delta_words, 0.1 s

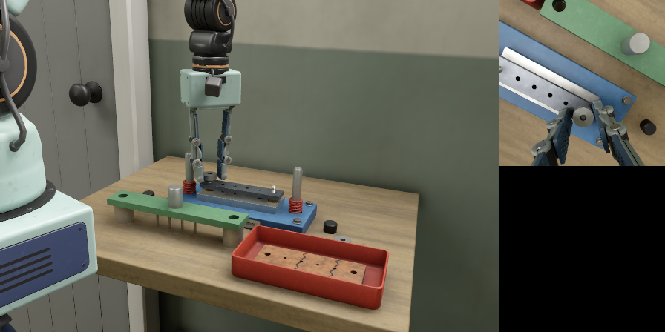R -65 272 799, 0 100 0, -92 0 -39, 32. Base. Camera 355, 1 31 95, 100 -3 0

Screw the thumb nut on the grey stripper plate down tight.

R right 1 away 1 ccw 27 open 7
